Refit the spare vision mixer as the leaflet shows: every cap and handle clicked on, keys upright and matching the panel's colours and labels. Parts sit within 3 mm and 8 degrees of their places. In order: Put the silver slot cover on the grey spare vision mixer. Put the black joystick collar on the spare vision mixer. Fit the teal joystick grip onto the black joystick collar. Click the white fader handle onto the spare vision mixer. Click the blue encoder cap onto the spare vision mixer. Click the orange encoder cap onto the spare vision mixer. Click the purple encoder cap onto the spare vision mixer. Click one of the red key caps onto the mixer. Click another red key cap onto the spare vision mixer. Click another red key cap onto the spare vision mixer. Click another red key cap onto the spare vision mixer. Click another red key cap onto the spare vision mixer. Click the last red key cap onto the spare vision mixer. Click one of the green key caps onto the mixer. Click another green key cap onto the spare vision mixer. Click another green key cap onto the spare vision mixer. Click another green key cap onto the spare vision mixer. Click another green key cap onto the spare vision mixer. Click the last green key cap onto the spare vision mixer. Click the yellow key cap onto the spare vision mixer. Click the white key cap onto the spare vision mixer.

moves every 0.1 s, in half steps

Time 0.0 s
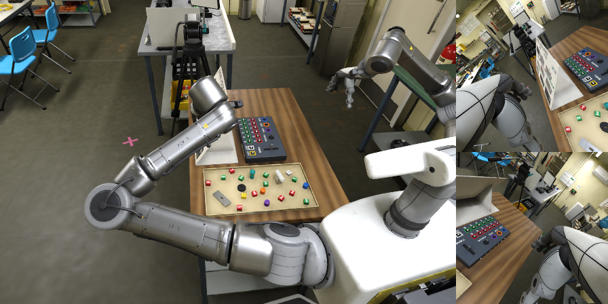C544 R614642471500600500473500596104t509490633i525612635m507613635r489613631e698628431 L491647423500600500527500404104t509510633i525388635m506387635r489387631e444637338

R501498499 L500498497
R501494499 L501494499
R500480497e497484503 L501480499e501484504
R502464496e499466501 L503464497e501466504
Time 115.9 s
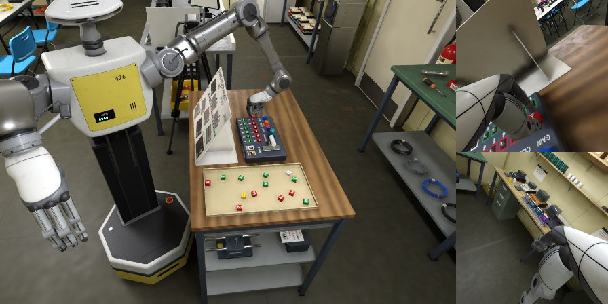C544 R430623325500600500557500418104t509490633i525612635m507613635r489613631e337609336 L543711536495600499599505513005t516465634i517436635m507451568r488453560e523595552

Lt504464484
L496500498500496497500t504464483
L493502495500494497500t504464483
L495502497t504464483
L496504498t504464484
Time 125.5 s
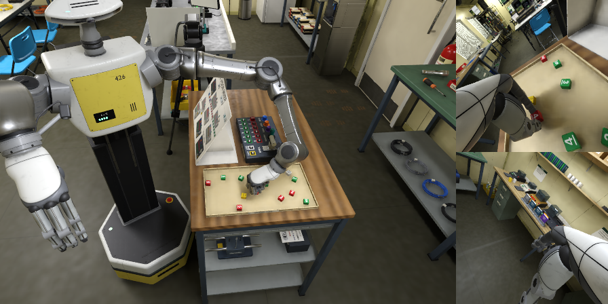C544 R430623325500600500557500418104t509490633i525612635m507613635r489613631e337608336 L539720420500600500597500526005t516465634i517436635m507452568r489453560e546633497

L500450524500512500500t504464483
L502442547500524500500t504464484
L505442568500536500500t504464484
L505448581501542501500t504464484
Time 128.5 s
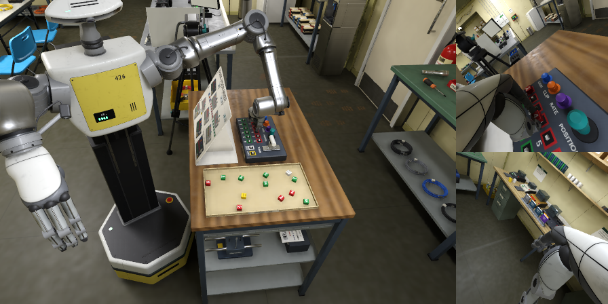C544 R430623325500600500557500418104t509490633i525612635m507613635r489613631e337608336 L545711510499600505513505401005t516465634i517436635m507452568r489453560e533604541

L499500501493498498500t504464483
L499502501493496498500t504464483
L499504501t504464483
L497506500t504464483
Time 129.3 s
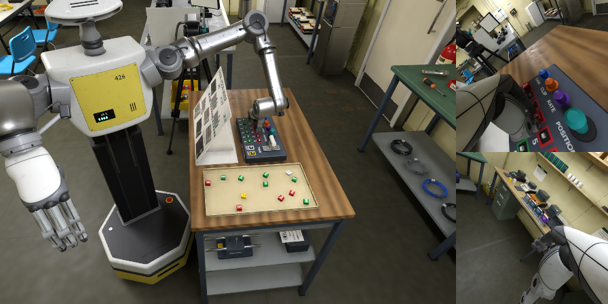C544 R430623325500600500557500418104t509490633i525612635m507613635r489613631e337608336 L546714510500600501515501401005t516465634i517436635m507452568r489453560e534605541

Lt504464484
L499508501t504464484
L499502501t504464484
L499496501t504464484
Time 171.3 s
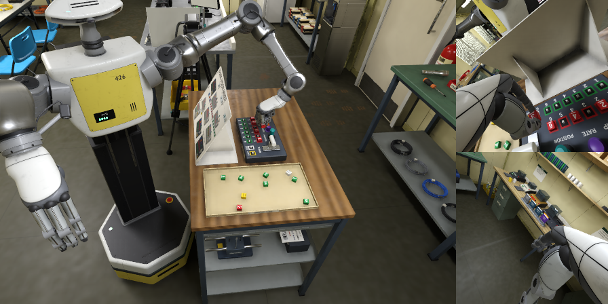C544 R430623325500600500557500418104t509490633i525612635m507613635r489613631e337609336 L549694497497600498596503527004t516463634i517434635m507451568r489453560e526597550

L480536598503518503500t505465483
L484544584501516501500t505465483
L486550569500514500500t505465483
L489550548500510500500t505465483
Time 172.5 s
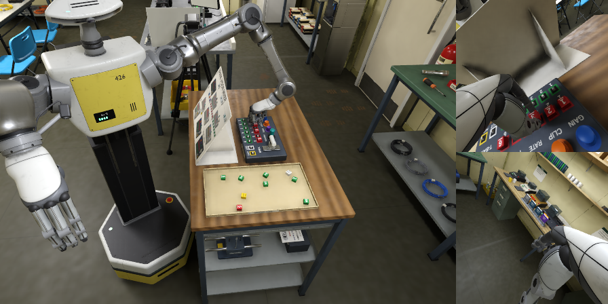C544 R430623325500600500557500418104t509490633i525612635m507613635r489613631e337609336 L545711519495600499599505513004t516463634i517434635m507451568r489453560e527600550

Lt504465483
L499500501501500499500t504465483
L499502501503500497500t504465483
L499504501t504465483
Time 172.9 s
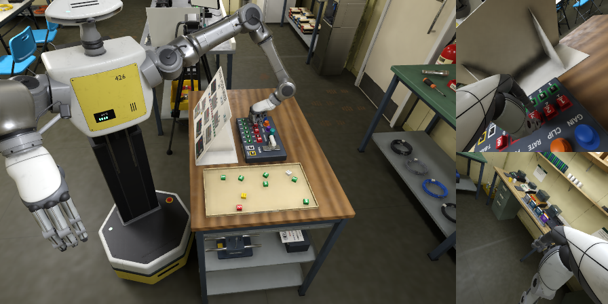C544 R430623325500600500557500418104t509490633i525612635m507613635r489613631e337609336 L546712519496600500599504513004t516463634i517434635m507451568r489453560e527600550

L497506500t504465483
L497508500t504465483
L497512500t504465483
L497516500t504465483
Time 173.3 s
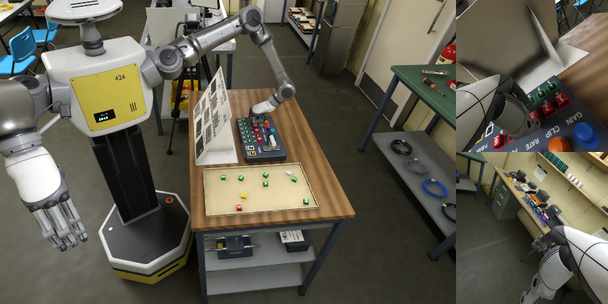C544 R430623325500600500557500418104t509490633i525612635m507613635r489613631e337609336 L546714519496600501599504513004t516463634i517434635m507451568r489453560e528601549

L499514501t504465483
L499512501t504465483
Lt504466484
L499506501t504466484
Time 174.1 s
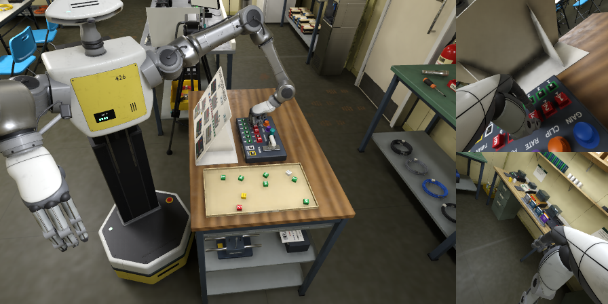C544 R430623325500600500557500418104t509490633i525612635m507613635r489613631e337609336 L546714519496600501599504513004t516462634i517433635m507451568r489453560e528601549

L499496501t504466484i507535483
Lt504466484
Lt504466484
L499496501t504466484
Lt504466484
Lt503473489i505527488
Lt501491497i502510497
L499498501t500501500i499500500
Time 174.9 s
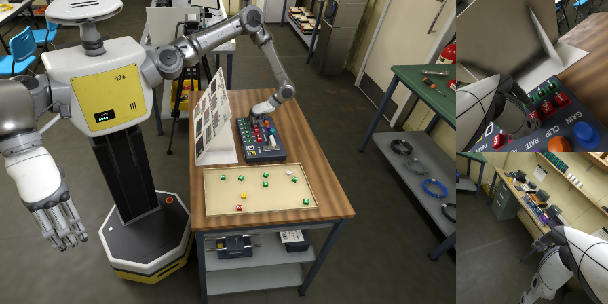C544 R430623325500600500557500418104t509490633i525612635m507613635r489613631e337609336 L546714519496600500599504513005t516463634i518432635m507451568r489453560e528601549

Li499500500
L496496501t500501500i499500500
L497494500i500500499
L497494500t500502499i500498499
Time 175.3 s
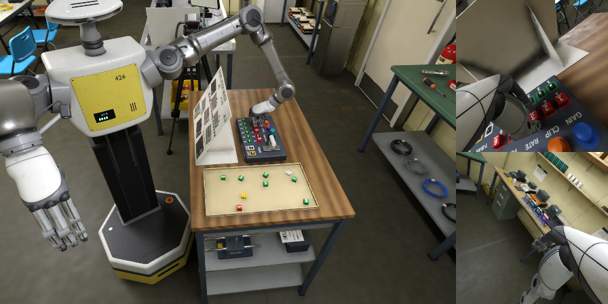C544 R430623325500600500557500418104t509490633i525612635m507613635r489613631e337609336 L546714519496600501599504513008t516465634i516430636m507451568r489453560e528601549

L497488500t498508500i500494500m500501503r500501503
L497482500t498511500i500489500m500501505r500503506
L496478498t498510500i500492500m499501506r500503507
L495478494t499506500i500497500m499500507r500502507
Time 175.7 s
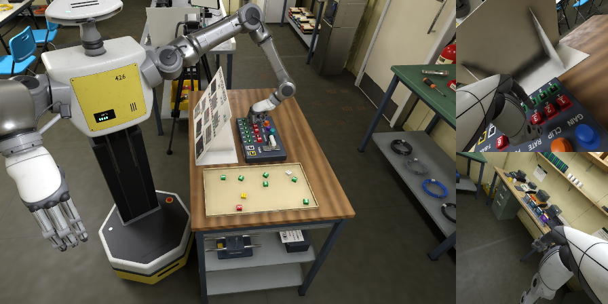C544 R430623325500600500557500418104t509490633i525612635m507613635r489613631e337609336 L546711518496600500599504513022t514475634i516421635m507453572r489456566e526599550

L493470480m500500506
L489462461500502500500m500500505r500500503
L484460434
L478464415500502500500m500500502r500500501
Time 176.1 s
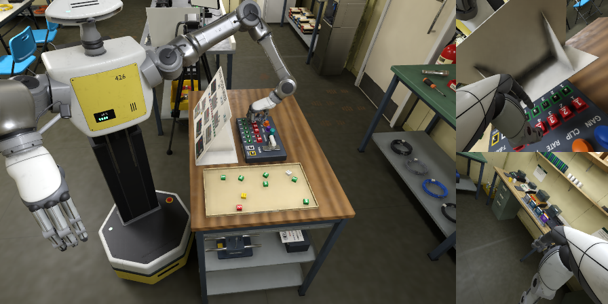C544 R430623325500600500557500418104t509490633i525612635m507613635r489613631e337609336 L544704510497600501599503512024t514478634i516421635m507453579r489457571e525598550

L476470404499502499500
L476476398499502499500
L475482397500504500500
L475486397
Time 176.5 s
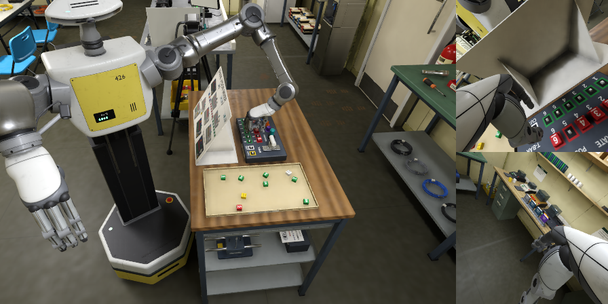C544 R430623325500600500557500418104t509490633i525612635m507613635r489613631e337609336 L539699486498600501600502510025t514478634i516421635m507453580r489457571e532602542

L473490395497502500500
L473494395497502500500
L473496395499502499500e537526430
L473498395499502499500
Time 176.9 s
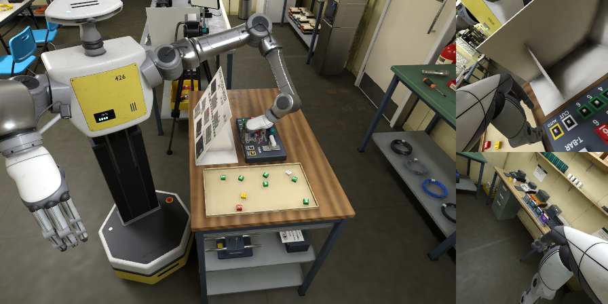C544 R430623325500600500557500418104t509490633i525612635m507613635r489613631e337609336 L535698466498600501600502508024t514478634i516421635m507453580r489457571e538606533

L475500397499504499500
L475504397
L475508397497502500500
L475512397497502500500
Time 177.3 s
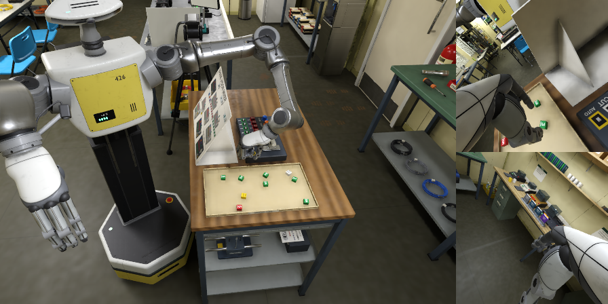C544 R430623325500600500557500418104t509490633i525612635m507613635r489613631e337609336 L531699443498600501600502506024t514478634i516421635m507453580r489457571e544613516

L475516397499504499500
L475518399
L475524399497502497500e503532395
L476532404497502497500
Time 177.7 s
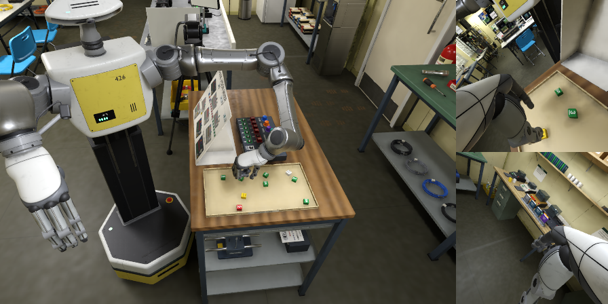C544 R430623325500600500557500418104t509490633i525612635m507613635r489613631e337609336 L526704421499600501600501504024t514478634i516421635m507453580r489457571e547620495

L479538417499502499500
L484542431499502499500
L488544454
L492542473
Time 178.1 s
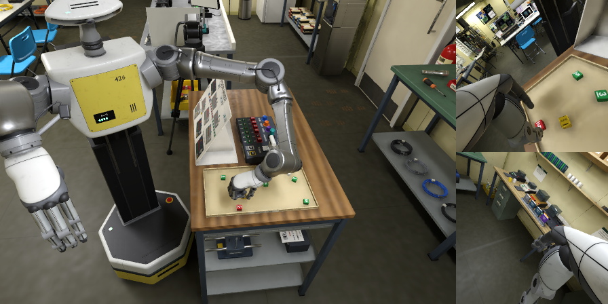C544 R430623324500600500557500418104t509490633i525612635m507613635r489613631e337608336 L523712405499600501600501502024t514478634i516421635m507453580r489457571e545627479

L495532488
L497520497
L500510503
L500502503
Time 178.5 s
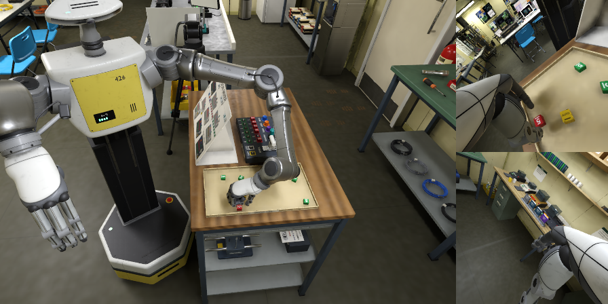C544 R430623325500600500557500418104t509490633i525612635m507613635r489613631e337608336 L522718404499600501600500502024t514478634i516421635m507453580r489457571e545631476

hold
hold
L499506501497502500500t500498500i500503500
L499514499t501496500i500505500
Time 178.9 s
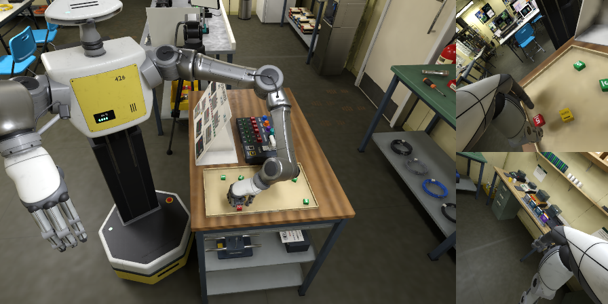C544 R430623325500600500557500418104t509490633i525612635m507613635r489613631e337609336 L522719403500600500600500502023t514477634i516422635m507453580r489457571e545631477

L499520499499502499500
L499520501t501497501i500505500
L497514503t500497501i500505500
L497506503t501497500i500505500
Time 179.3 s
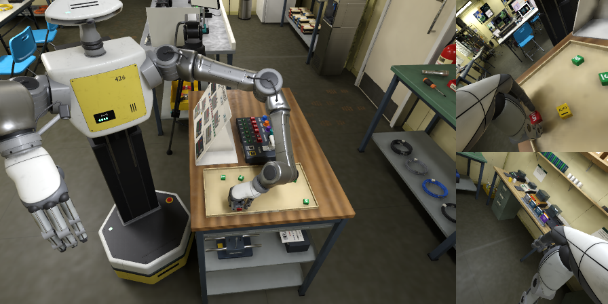C544 R430623325500600500557500418104t509490633i525612635m507613635r489613631e337609336 L522723403500600499600500501016t515472634i516428635m507453580r489457571e544634475

Lt501495500i500505500
L500500503t501495500i500505500
Li500505500
L499498501t501496500i501505500
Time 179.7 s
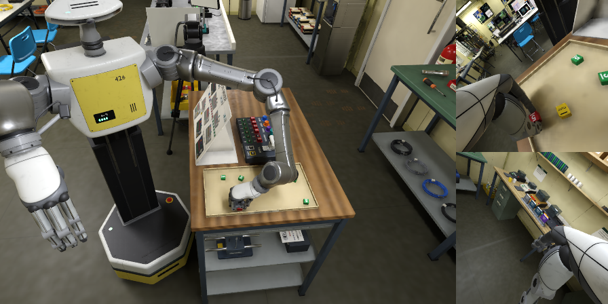C544 R430623325500600500557500418104t509490633i525612635m507613635r489613631e337609336 L523723403500600499600500501009t515468634i517433636m507453580r489457571e544634475

Lt500499500i500502500
L499496501t501485496i502514495m500500499r500500499
L500490503t503472489i505527488m500500496r500500497
L500480506t504463483i507535482
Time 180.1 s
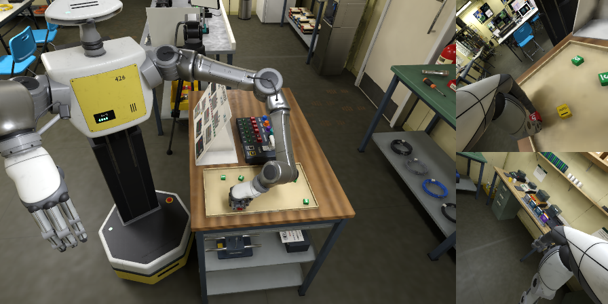C544 R430623325500600500557500418104t509490633i525612635m507613635r489613631e337609336 L523722403500600499600500501005t516466634i517436635m507453578r489457569e544634476

L502464514t504464483m500500497r500500497
L506450527t504464483i507535481m500500497r500500497
L511442549501498501500t504464484m500500497r500500497
L517440570t504464484m500500497r500500497
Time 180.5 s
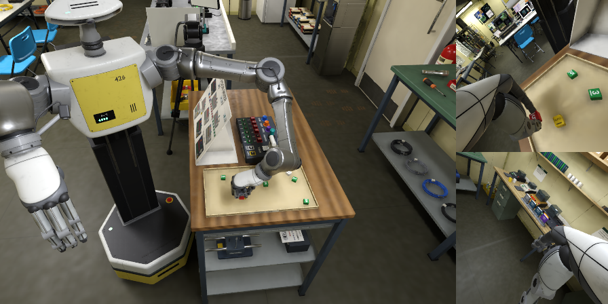C544 R430623325500600500557500418104t509490633i525612635m507613635r489613631e337609336 L524711411500600500600500502005t516465634i517436635m507452574r489457565e546627483

L522448588500496503500t504464483m500500497r500499497
L524458596t504464483m500500497r500499497
L525466601501496501500t504464483m500500497r500499497
L525472601503496503500t504464483m500500497r500499498e493462582
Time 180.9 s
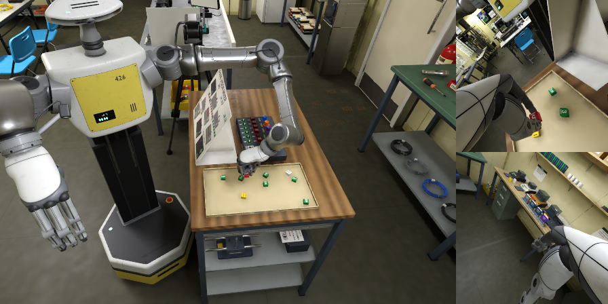C544 R430623325500600500557500418104t509490633i525612635m507613635r489613631e337609336 L530703431500600499600500505005t516465634i517436635m507452570r489455562e546618503

L525478601t504464483m500499497
L525482601501498501500t504464483r499498499
L525486603501496501500t504464483
L527490605503496503500t504464483
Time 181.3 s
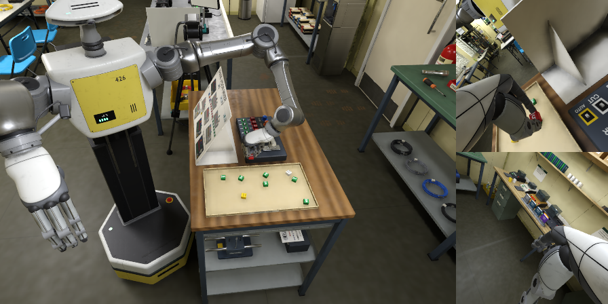C544 R430623325500600500557500418104t509490633i525612635m507613635r489613631e337609336 L535700453498600499600502507005t516465634i517436635m507451568r489453560e542611521

L527494605503496503500t504464483
L527498605501496501500t505464483
L525502601501496501500t505464483
L527504602501496501500t505464483
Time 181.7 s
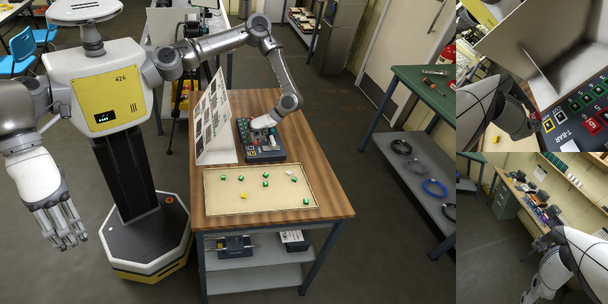C544 R430623325500600500557500418104t509490633i525612635m507613635r489613631e337609336 L541700475497600499599503510005t516465634i517436635m507451568r488453560e536606536

L524510602t505464483
L524516602501498501500t505464483
L522522590501496501500t505464484
L520526576t505464484
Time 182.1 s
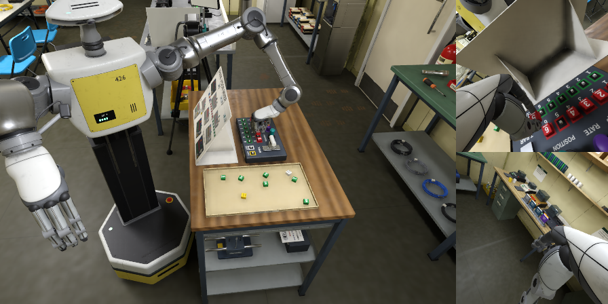C544 R430623325500600500557500418104t509490633i525612635m507613635r489613631e337609336 L546704495495600499599505513005t516465634i518436635m507451568r488453560e531603544

L512532556t505464483
L508532539t505464483
L502526520501498499500t505464483
L500516508t505464483
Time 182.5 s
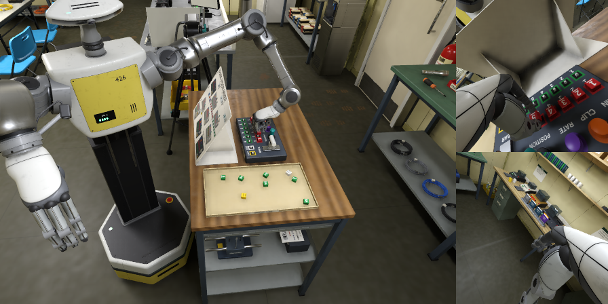C544 R430623325500600500557500418104t509490633i525612635m507613635r489613631e337609336 L548710502495600499599505514005t516465634i518436635m507451568r488453560e531604545

L497508503t505464483
Lt505464483
L497498500t505464483
Lt505464483
Lt505464483
Lt505464483
Lt505464483
L496498498t505464483
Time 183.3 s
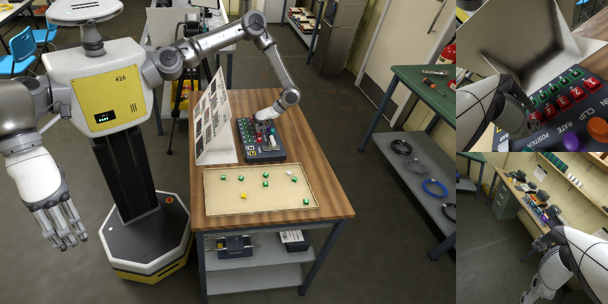C544 R430623325500600500557500418104t509490633i525612635m507613635r489613631e337609336 L548711502496600500599505514005t516465634i518436635m507451568r488453560e531605545

Lt505464483
Lt505464483
Lt505464484
Lt505464484
Lt505464483
L494500500500496500500t505464483
L494504500500494500500t505464483
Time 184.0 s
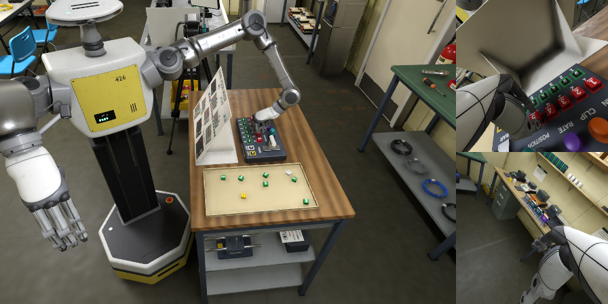C544 R430623325500600500557500418104t509490633i525612635m507613635r489613631e337609336 L547711502495600500599505515005t516465634i518436635m507451568r488453560e531605545

L496504501t505464483
L497506500t505464484
L497510500t505464484
L497514500t505464483
